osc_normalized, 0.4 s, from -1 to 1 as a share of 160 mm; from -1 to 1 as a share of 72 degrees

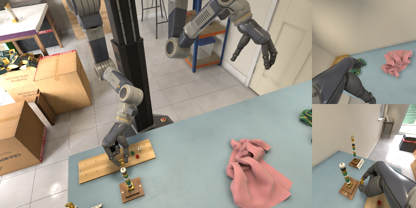R 497 -333 903, 57 -6 -82, -10 -99 0, 3, tips 15 33 124, 16 58 126, 7 44 67, -10 40 60, -21 40 54. L 536 200 1121, 8 -4 -100, -94 -34 -6, 96, tips 15 12 123, 21 -106 124, 4 -106 125, -13 -107 122, -28 -104 102. Base. Camera 863 -360 1485, -64 33 -69, 52 85 -8

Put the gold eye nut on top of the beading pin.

[0.068, -0.028, 0.472, -0.002, -0.004, 0.050, 1.00, 0.000, 0.000, 0.000, 0.000, 0.000, 0.000, 0.000, 0.000, 0.000, 0.000, 0.000, 0.000, 0.000, 0.000, 0.000, 0.000, 0.000, 0.000, 0.000, 0.000, 0.000, -1.00, 0.000, 0.000, 0.000, 0.000, 0.000, 0.000, 0.000, 0.000, 0.000, 0.000, 0.000, 0.000, 0.000, 0.000, 0.000, 0.000, 0.000, 0.000]
